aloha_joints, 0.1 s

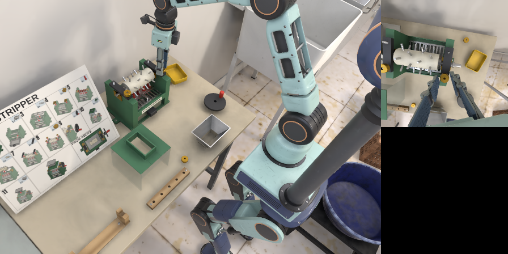R joints -1 31 2 90 -1 58 -21, 562 24 950, 0 0 -100, 41 -91 0, 33. Torso joints 319. Base. Camera -7 683 1749, 31 -52 -80, -75 -64 13
[-0.015, 0.546, 0.041, 1.577, -0.026, 1.018, -0.360, 0.24, 0.319, 0.000, 0.000, 0.000]

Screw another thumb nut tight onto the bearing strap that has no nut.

[0.061, 0.549, 0.145, 1.577, -0.089, 1.020, -0.776, 0.24, 0.319, 0.000, 0.000, 0.000]
